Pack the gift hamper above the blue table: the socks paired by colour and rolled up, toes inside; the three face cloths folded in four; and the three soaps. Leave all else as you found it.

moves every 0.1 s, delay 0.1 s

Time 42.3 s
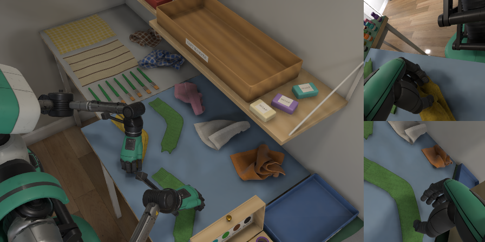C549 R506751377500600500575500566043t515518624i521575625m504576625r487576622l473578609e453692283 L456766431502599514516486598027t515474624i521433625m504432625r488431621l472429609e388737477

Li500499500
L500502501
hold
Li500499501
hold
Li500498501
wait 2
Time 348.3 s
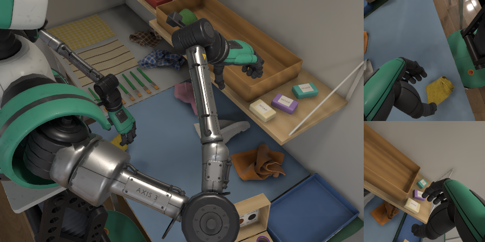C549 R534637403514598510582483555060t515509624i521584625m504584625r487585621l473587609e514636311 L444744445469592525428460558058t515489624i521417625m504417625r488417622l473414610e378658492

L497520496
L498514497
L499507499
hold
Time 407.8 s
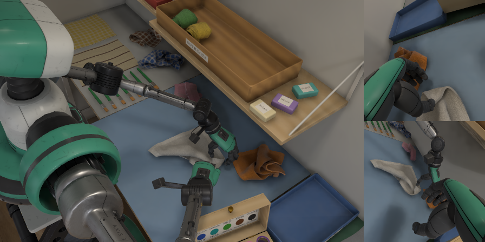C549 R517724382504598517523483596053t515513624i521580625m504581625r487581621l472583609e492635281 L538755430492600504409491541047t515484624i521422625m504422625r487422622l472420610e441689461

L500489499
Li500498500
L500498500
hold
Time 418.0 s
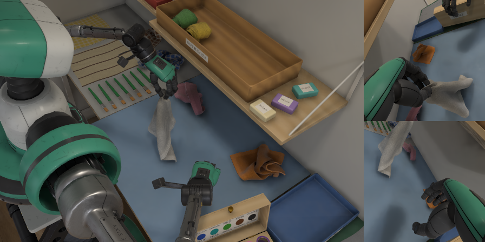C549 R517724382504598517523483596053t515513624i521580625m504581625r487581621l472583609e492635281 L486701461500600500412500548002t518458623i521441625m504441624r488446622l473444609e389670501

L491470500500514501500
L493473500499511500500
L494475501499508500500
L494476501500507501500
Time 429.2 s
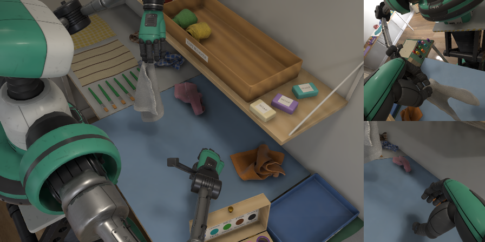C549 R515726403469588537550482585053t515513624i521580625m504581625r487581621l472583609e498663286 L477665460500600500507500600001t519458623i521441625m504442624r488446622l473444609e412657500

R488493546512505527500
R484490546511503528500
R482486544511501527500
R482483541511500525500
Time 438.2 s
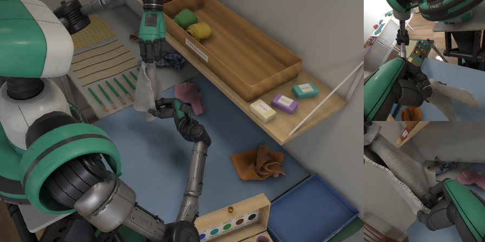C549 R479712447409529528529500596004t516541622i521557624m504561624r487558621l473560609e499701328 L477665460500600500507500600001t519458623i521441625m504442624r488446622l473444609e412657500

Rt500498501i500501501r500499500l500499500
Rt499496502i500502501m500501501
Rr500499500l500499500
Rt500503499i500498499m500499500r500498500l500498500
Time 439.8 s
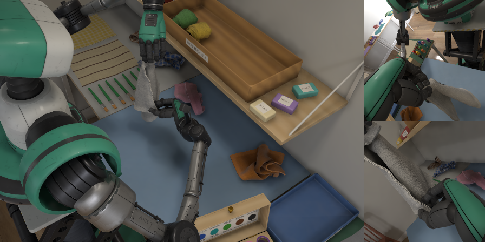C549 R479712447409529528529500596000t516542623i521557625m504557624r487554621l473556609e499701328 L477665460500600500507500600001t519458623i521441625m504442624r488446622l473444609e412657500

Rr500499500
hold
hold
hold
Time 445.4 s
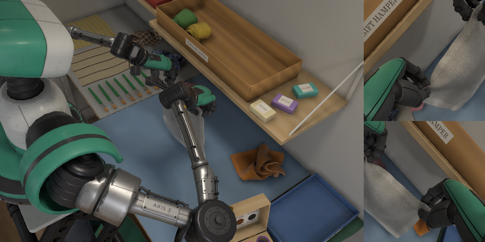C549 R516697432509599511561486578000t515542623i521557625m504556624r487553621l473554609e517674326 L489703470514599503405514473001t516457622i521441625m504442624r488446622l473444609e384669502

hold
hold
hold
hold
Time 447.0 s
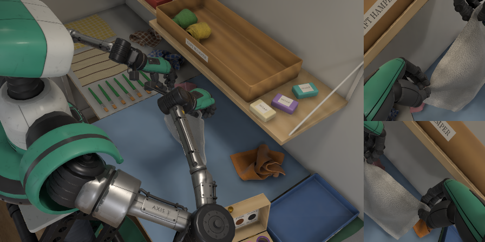C549 R516701431513598516561480577000t515542623i521557625m504556624r487553621l473554609e515677323 L489708470520598506406521472001t516457622i521441625m504442624r488446622l473444609e381671501

R503512502505500497500e497503492 L503514502502499494500
R508510504504500497500 L507511505501500496500
R511508507504500497500m501497499 L511510507501500496500
R512508508503500497500 L513509509501500495500
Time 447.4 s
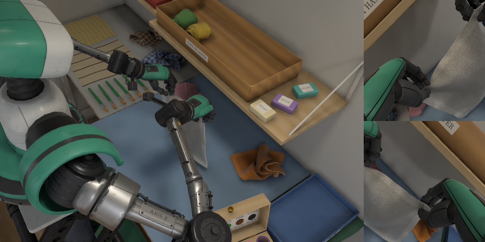C549 R518706433518596522560471575000t515543623i521557625m504556624r487553621l473554609e514678320 L491714471527596509408528472001t516457622i521441625m504442624r488446622l473444609e380674500

R513508509503500497500 L513510509501500496500
R512508508504500497500t501511496m500497499r500499500 L512509508501500496500
R509509506504500498500 L509510506502500496500
R505510503503500498500 L505512503502500496500
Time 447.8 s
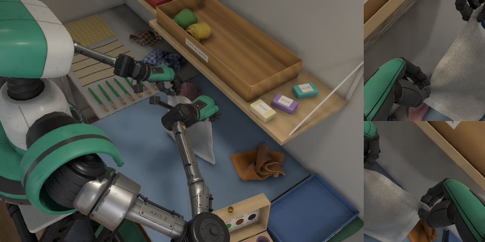C549 R523710436522594527559465573000t515543623i521557625m504556625r487552621l473554609e513681321 L497718475533594510410534472001t516457622i521441625m504442624r488446622l473444609e381677498

R500512500503500498500i499490497l499499500 L500513500501500496500
R495514497503500497500 L496515498500500496500
R492516495 L493516496501500497500e493503497
R491517494t502512495 L491516494
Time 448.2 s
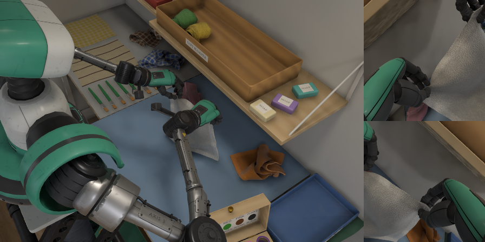C549 R523715436525592531557461572000t515542623i521557626m504556625r487552621l472554609e511684318 L497724475538592512412539473001t516457622i521441625m504442624r488446622l473444609e379680497

R490517493500500501500 L491515493500500501500
R489517492499500502500 L489517492499500502500
R488516492498500502500 L488516492499500503500
R487516491498500501500 L487515492499500503500
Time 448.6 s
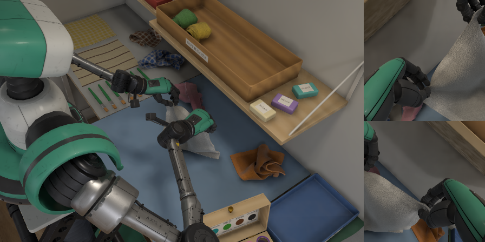C549 R518722433523592530558462572000t515542623i521557626m504556625r487552621l472554609e508686316 L493731472537592512412538473001t516457622i521441625m504442624r488446622l473444609e376681496

R486516491498500502500 L486515491499500503500
R486516491497500502500e498502496 L486515491499500503500
R486516491497500502500 L487515491499500503500
R487516491497500502500 L487515491499500504500
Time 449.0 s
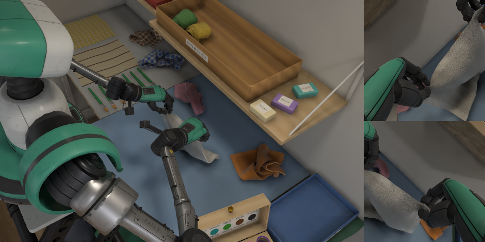C549 R512730429521594527559466574000t515542623i521557626m504556625r487552621l472554609e506687314 L487737469532594510410534472001t516457622i521441625m504442624r488446622l473444609e374683495

R487516491496500503500 L487515491499500505500
R486516491495500504500 L487515491498500505500
R486515491496500504500 L487515491498500505500
R486514492496500504500 L486514491499500505500
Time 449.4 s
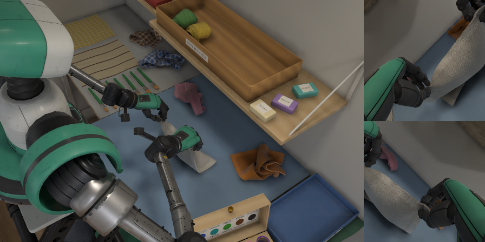C549 R507737425517596521560473575000t515542623i521557626m504556625r487552621l472554609e505689313 L481744465526596508408527472001t516457622i521441625m504442624r488446622l473444609e373684494

R487514491496500503500 L487513491499500505500
R487513492495500504500 L488512492498500506500
R488512492494500504500 L488511492498500507500
R488511493494500504500 L489510492498500507500t501489496
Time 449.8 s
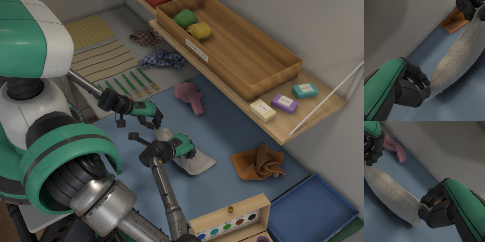C549 R501742422513598516561480576000t515542623i521557626m504556625r487552621l472554609e504690313 L476749461520598506406521471001t516457622i521441625m504442624r488446622l473444609e372685493

R489510493494500505500m500497499 L490509493498500507500
R491508494495500504500 L492507494498500506500l500501500e504498502
R494505496497500503500 L494504496499500504500i500509497
R496503498 L497502498499500502500m500504499
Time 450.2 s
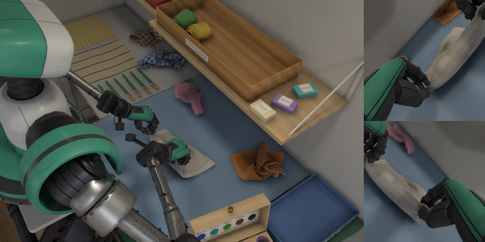C549 R496746418506600508562490578000t515542623i521556625m504556625r487552621l472554609e503691313 L471753458509600503405510471001t516457623i521441625m504442624r488446622l472444609e373685493

hold
Lr500501500
hold
Li499510497
R501496500 L500497501
R506482502501500498500e507493501 L502485503501500499500
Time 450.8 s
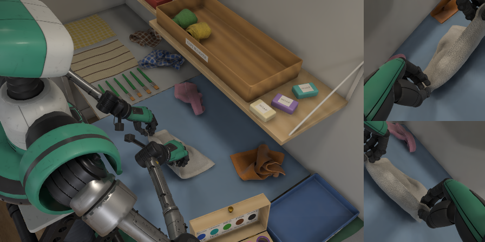C549 R496747418505600507562491578000t515542623i521556625m504555625r487552621l472554609e503691313 L471754458508600502405509471001t516458623i521441625m504442625r488447622l472445609e373684493

R511466504502500497500e510488500 L504471504501500497500m501504499
R510458504504500496500e509487499 L505462504502500495500t501488495l500501500
R507456504505500496500e507488498 L506458505502500493500
R505455503505500496500e507488499 L505456504502500493500m500504498
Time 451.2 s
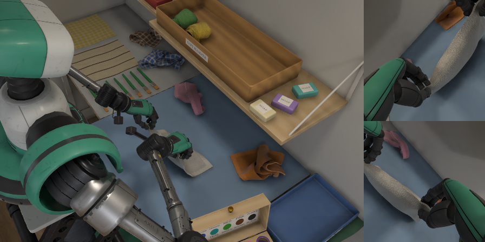C549 R499733420510599511562485577000t515542623i521556625m504556625r487552621l472554609e507686313 L473741459514599505405515471001t516458623i521441625m504443625r488447622l472445609e371679496

R506454503505500496500e508488500 L505454504502500493500
R506458504505500496500e507489502 L506458504502500494500
R505464504504500496500e506491503 L506464504501500495500
R505473503503500497500e505493502 L505473503501500497500
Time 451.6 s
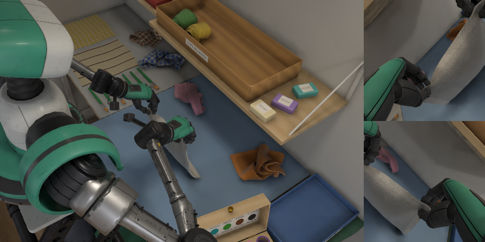C549 R502715422515597519561476576000t515542623i521557625m504556625r487552621l472554609e510681314 L476723461523597507407524472000t516458623i521441626m504443625r488447622l472446609e370673498

R504483502502500498500e503496502 L504483503501500498500
R503492501e502498501 L503491502
R505495504 L505495503
R517498512 L517499512
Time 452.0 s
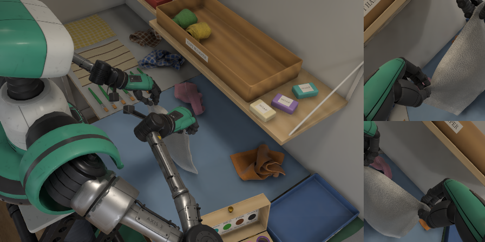C549 R504708423518596521560473575000t515542623i521557626m504556625r487552621l472554609e511680314 L477716462526596508408527472000t516458623i521441626m504443625r488447622l472446609e370672499

R531500521 L532501521
R540502527 L540503526
R537506525 L537506524
R512514507 L512514508
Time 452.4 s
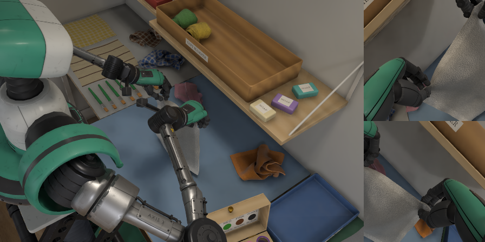C549 R517708432517596520560473575000t515542623i521557626m504556625r487552621l472554609e513681321 L490717471525596508408527472000t516458623i521441626m504443625r488447622l472446609e379676499

R484522489e493505488 L484522490
R467528477e489507480 L466528478
R463531475e487509480 L462530475
R465535477498500502500 L464534476499500502500
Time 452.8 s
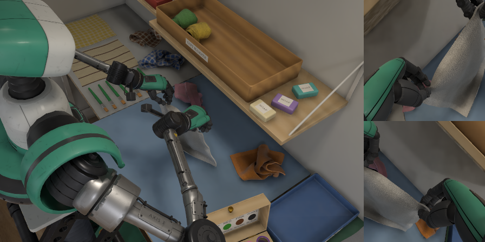C549 R510718427518596521560473575000t515542623i521557626m504556625r487552621l472554609e509684314 L484727467526596508408527472000t516458623i521441626m504443625r488447622l472446609e373678497

R469537480496500504500 L469536478498500505500
R470540480494500506500 L472538481497500508500e494507494
R471541480493500506500 L474537483497500509500e497507495
R475536484493500506500 L479532486498500509500e500508496
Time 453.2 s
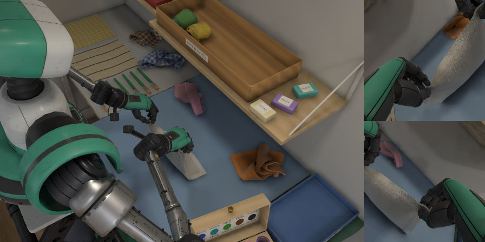C549 R497735418512598515561481577000t515542623i521557626m504556625r487552621l472554609e503688310 L471742458518598506406519471000t516458623i521441626m504443625r488447622l472446609e368681494

R481528489494500505500 L483527488498500508500
R489519493495500503500 L489519493498500505500
R495512496497500502500r500499500 L494512496499500503500
R498506498 L498505498
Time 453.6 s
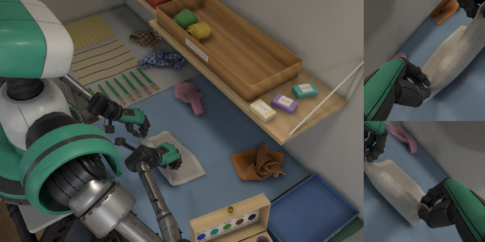C549 R490746413507600507562491578000t515542623i521557625m504556625r487552621l472554609e501691310 L464753453509600503405510471001t516458623i521442625m504443625r488447622l472446609e369684493

L499502499500500501500
hold
hold
R501495501499500501500 L501495501500500501500
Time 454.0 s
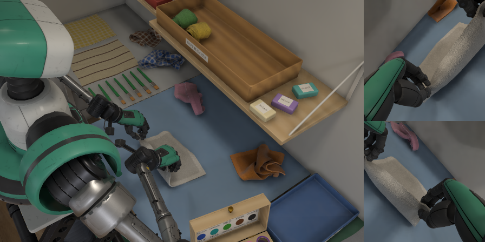C549 R489747413506600506562491578000t515542623i521556625m504556625r487551621l472554609e501691310 L463754453508600503405508471001t516458623i521442625m504443625r488447622l472446609e369684493

R503490503 L502490502499500502500
R505483504498500502500 L504484503499500503500
R507479505497500502500 L505480503499500503500
R506476505496500503500 L506477503499500504500t501487495
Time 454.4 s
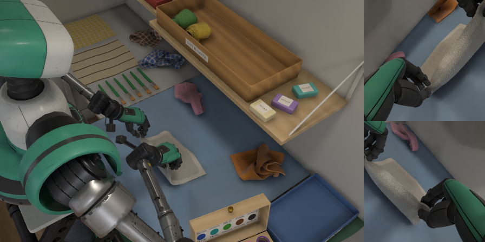C549 R491742414503600504563494578000t515542623i521556625m504555625r487551621l472554609e503690312 L464749454505600502405505471001t516458623i521442625m504443625r488447622l472446609e370682494

R506475505496500503500e511492511 L506476504499500504500
R507473505496500503500e512491512 L506474504498500505500
R507472504495501504500e512491513 L506473504498500506500
R506471504494500505500 L506471503498500507500r500501500
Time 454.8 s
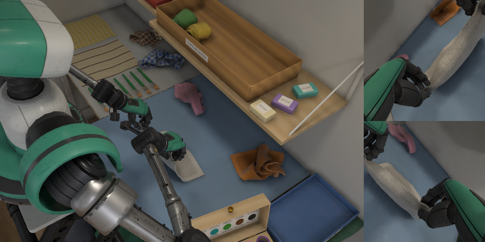C549 R493732416500600499563501578000t515542623i521556625m504555625r487551621l472554609e507687315 L466740455500600500405500470001t516458623i521442625m504443625r488447622l472446609e372680496

R506470504494500505500 L507470504498500507500
R505472503495500504500 L506472504498500507500
R504474503495500504500 L505474503499500506500
R503477502 L503477502499500505500
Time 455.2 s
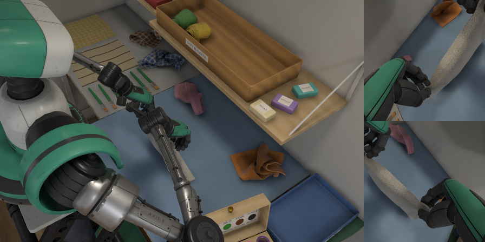C549 R495719417492599491563512577000t515542623i521556625m504555625r487551621l472554609e512684323 L469726456489599496405488471001t516458623i521442625m504443625r488448622l472446609e379677498

R503479502498500501500 L502479502
R502481501498500501500 L502481502500500502500
R502483501 L502483501e507493504
R501487501499500501500 L502487501500500501500
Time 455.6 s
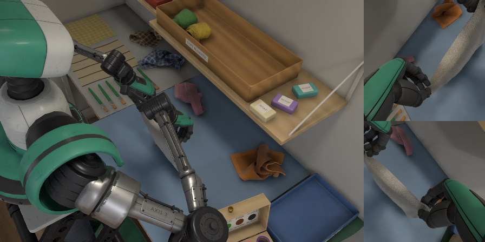C549 R496710418490599487562516577000t515542623i521556625m504555625r487551621l472554609e514682327 L470718457485599495406484471001t516458623i521442625m504443625r488448622l472446609e383674500

R501491501 L501491501499500501500
hold
hold
hold
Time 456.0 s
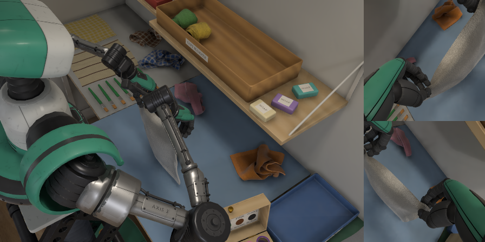C549 R496707418489599487562517577000t515542623i521556625m504555625r487551621l472554609e515681329 L470715457484599494406483471001t516458623i521442625m504443625r488448622l472446609e384673500

hold
hold
hold
hold
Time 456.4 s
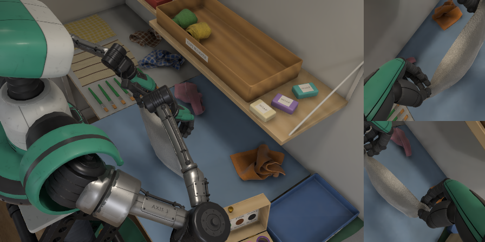C549 R496707418489599487562517577000t515542623i521556625m504555625r487551621l472554609e515681329 L470715457484599495406483471001t516458623i521442625m504443625r488448622l472446609e384673500

hold
hold
hold
hold
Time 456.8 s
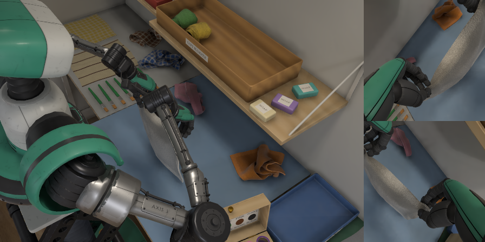C549 R496707418489599487562517577000t515542623i521556625m504555625r487551621l472554609e515681329 L470715457484599495406483471001t516458623i521442625m504443625r488448622l472446609e384673500

hold
hold
hold
hold
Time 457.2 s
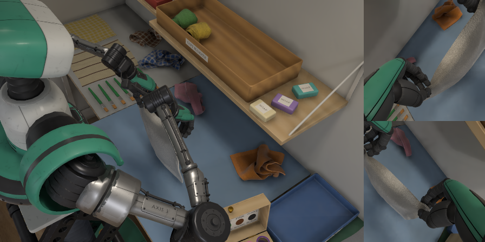C549 R496707418489599487562517577000t515542623i521556625m504555625r487551621l472554609e515681329 L470715457484599495406483471001t516458623i521442625m504443625r488448622l472446609e384673500

hold
hold
hold
hold
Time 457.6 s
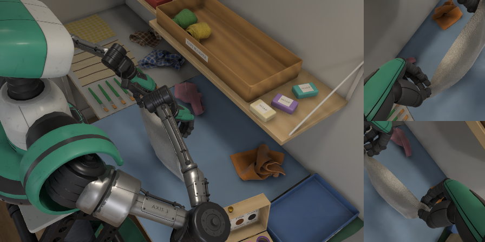C549 R496707418489599487562517577000t515542623i521556625m504555625r487551621l472554609e515681329 L470715457484599495406483471001t516458623i521442625m504443625r488448622l472446609e384673500

hold
hold
hold
hold
R500499500501500499500 L500499500501500499500
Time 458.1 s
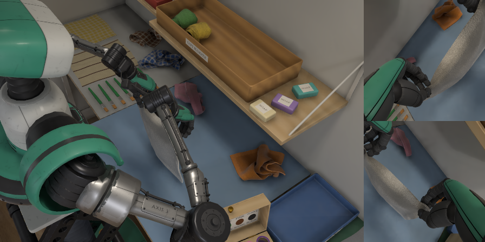C549 R496707418489599487562517577000t515542623i521556625m504555625r487551621l472554609e515681329 L470715457484599495406483471001t516458623i521442625m504443625r488448622l472446609e384673500

R501499500502500498500 L500499501502500497500
R502500499504501497500 L500500501502499495500
R502500499505501496500 L501500502502499494500
R502500500506501495500 L501500502502499493500
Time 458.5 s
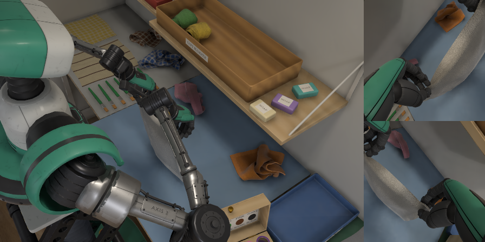C549 R497707418493599492563511577000t515542623i521556625m504555625r487551621l472554609e514681326 L471715458490599497405490470001t516458623i521442625m504443625r488448622l472446609e381673500

R503500500506501495500 L501500502502499493500
R503500500506501495500 L500500502502499493500
R502500500506501495500 L501500502502499493500
R502500500506501495500 L501501502502499493500
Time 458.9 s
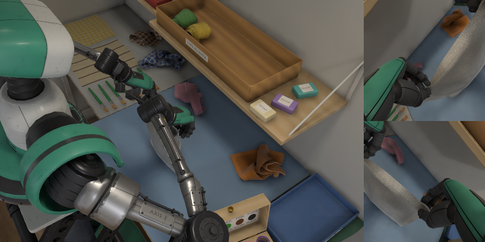C549 R499707419501600501565499576000t515542623i521557626m504555625r487551621l472554609e513681322 L471715459500600500405501468001t516458623i521442625m504443625r488448622l472446609e377672500

R502500500505501495500 L501500502503499493500
R502499500504501496500 L501500503502500494500
R502499500503500498500 L502501502501500496500
R501500500502500499500
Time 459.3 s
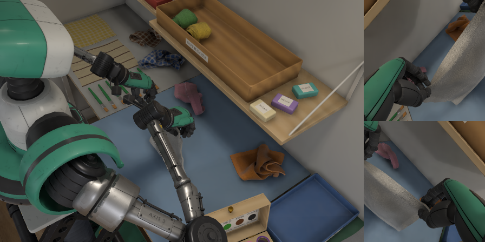C549 R500707419506600506565491575000t515542623i521557626m504556625r487551621l472554609e512682320 L472715460508600503406509468001t516458623i521441626m504443625r488448622l472446609e374672499

Ri500490496
hold
hold
Rt501513495
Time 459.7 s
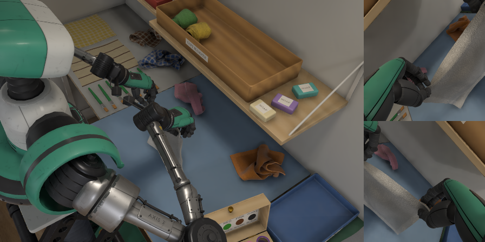C549 R500707419507599508565490575000t516542623i522557625m504556625r487551621l472554609e512682319 L473715460509600504406510468001t516458623i521441626m504443625r488448622l472446609e374672499

hold
hold
hold
hold
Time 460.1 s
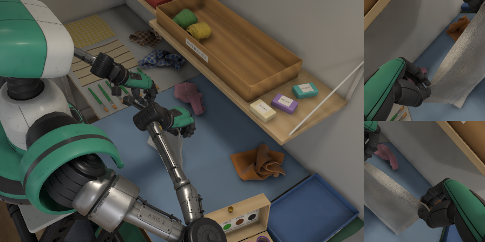C549 R500707419507599508565490575000t516542623i522557625m504556625r487551621l472554609e512682319 L473715460509600504406510468001t516458623i521441626m504443625r488448622l472446609e374672499

hold
hold
hold
R499502499498500502500 L498501499500500502500
R499505499496500503500 L496504498499500504500
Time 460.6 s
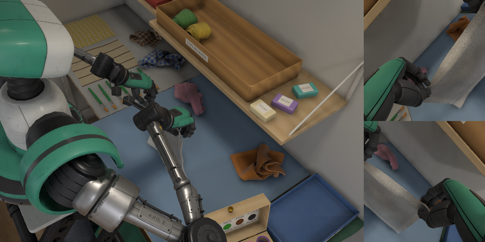C549 R500707419506600507565490575000t516542623i522557625m504556625r487551621l472554609e512682319 L472715460509600504406510468001t516458623i521441626m504443625r488448622l472446609e374672499

R501509501494500505500e502499507 L499509499497500507500
R505513504493500506500e503499509 L504513503497499509500
R514517509493500506500 L514516509497499509500
R521519514494500505500 L521519514498500508500
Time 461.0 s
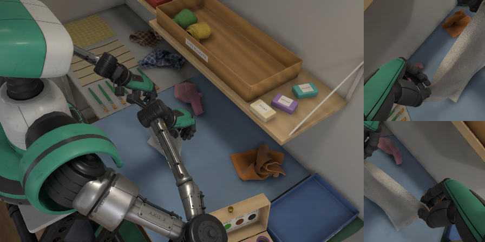C549 R500711419500600500566500576000t516542623i522557625m504556625r487551621l472554609e513681322 L472719460500600500406500467001t516458623i521442626m504443625r488448622l472446609e377674499

R525517517496500504500 L526518517498500505500
R526516518498500502500 L526517517499500503500
R524517516499500501500 L524517516
R522519514 L521519514500500501500
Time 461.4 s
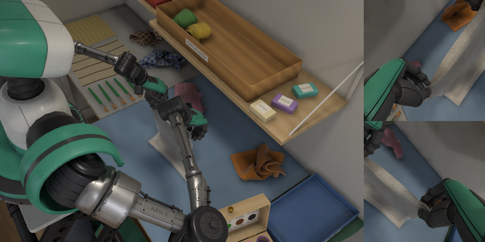C549 R509719426494600493565509575000t516542623i522557625m504556625r487551621l472554609e513683327 L482726466491600497406491467001t516458623i521442625m504443625r488448622l472446609e386678498

R520520513500500500500 L518520512
R518521512 L517521511
R517521512 L516521511
R517520511 L515519511e510504497
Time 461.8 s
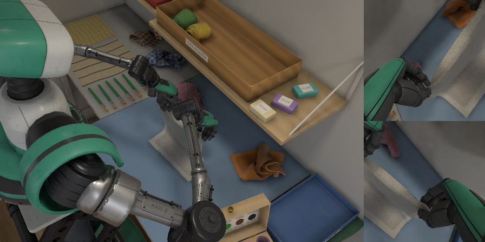C549 R518727431493599492565511575000t516542623i522557625m504556625r487551621l472554609e513685332 L490735472490599496406489467001t516458623i521442625m504443625r488448622l472446609e391682496

R517519511 L515518511
R517518511 L516517511
R516517511 L515517510
R515516510 L514516510
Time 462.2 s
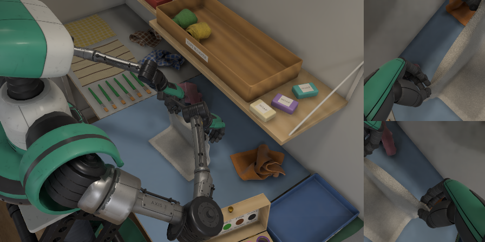C549 R526737437493599492565511575000t516542623i522557625m504556625r487551621l472554609e511688337 L497744477490599496406489467001t516458623i521442625m504443625r488448622l472446609e398685494

R514515510 L513515509
R514514509 L512513508
R513513508e500500509 L511512508
R512512507e501499508 L511510507
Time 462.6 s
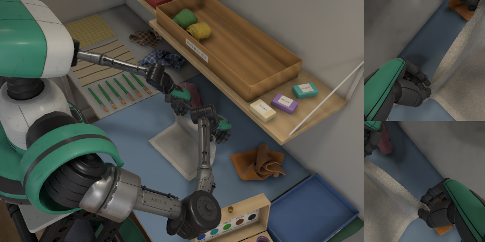C549 R532743441493599492565511575000t516542623i522557625m504556625r487551621l472554609e511689341 L502750481490599496406489467001t516458623i521442625m504443625r488448622l472446609e402687492

R509509506 L508508506
R506506504 L505505503
L502502502501500499500
hold
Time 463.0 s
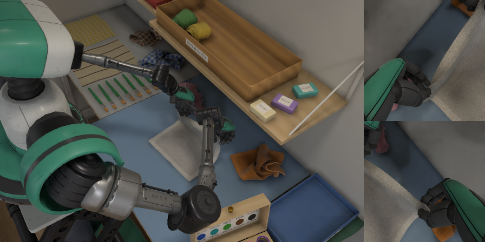C549 R535747443493599492565511575000t516542623i522557625m504556625r487551621l472554609e511689344 L506753483490599496406489467001t516458623i521442625m504443625r488448622l472446609e404688491

L500500500
hold
hold
R497500498502500499500 L498499498500500499500
